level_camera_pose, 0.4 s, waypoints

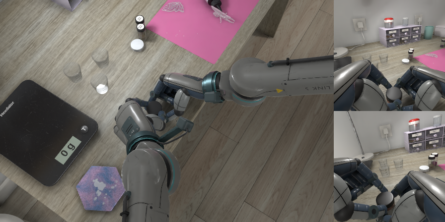R -45 727 318, -60 65 -45, -61 -2 79, 9, tips 19 24 122, 16 64 123, 7 33 70, -8 28 64, -17 31 56. L -48 702 309, 32 81 49, 76 8 -64, 8, tips 20 -27 121, 15 -69 123, 7 -32 70, -8 -28 65, -17 -31 57. Camera 745, -2 92 40, 100 2 0
R489682329440565455439498579009t500500500i500500500m500500500r500500500l500500500 L488676327532581549576508436008t500500500i500500500m500500500r500500500l500500500

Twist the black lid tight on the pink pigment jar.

R489682329440565454438498579000t500533486i504470488r500500499l501500501 L489676328540580544564510423000t495471487i506531490r500499499l501500501
